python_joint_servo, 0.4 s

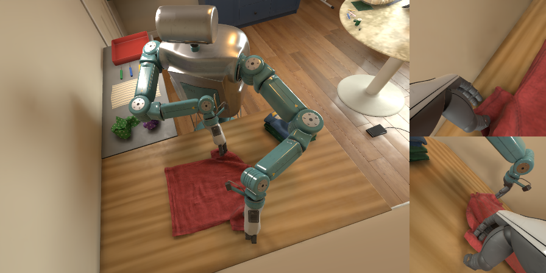R joints 94 -10 -93 107 41 -85 79, 372 181 17, 0 1 -100, 77 64 1, 41, tips 15 18 124, 21 74 125, 4 75 125. L joints 86 58 -72 89 50 -67 56, 654 397 16, 0 0 -100, -93 -36 0, 33, tips 15 -23 124, 21 -71 125, 4 -71 125. Torso joints 153. Base. Camera 789 379 818, -46 -30 -83, -39 91 -12
right.servo_j([1.638, -0.180, -1.628, 1.869, 0.723, -1.476, 1.372])
right.gripper.move(0.041)
right.move_thumb(0.015, 0.018, 0.124)
right.move_index(0.021, 0.074, 0.125)
right.move_middle(0.004, 0.075, 0.125)
left.servo_j([1.502, 1.017, -1.258, 1.548, 0.865, -1.177, 0.982])
left.gripper.move(0.033)
left.move_thumb(0.015, -0.023, 0.124)
left.move_index(0.021, -0.071, 0.125)
left.move_middle(0.004, -0.071, 0.125)
torso.move(0.153)
base.move(0.000, 0.000, 0.000)

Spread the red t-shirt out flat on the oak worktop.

right.servo_j([1.611, -0.181, -1.612, 1.861, 0.715, -1.495, 1.346])
right.gripper.move(0.030)
right.move_thumb(0.015, 0.025, 0.124)
right.move_index(0.021, 0.069, 0.125)
right.move_middle(0.004, 0.070, 0.125)
left.servo_j([1.502, 1.021, -1.258, 1.555, 0.863, -1.178, 0.984])
left.gripper.move(0.022)
left.move_thumb(0.015, -0.028, 0.124)
left.move_index(0.021, -0.065, 0.125)
left.move_middle(0.004, -0.065, 0.125)
torso.move(0.151)
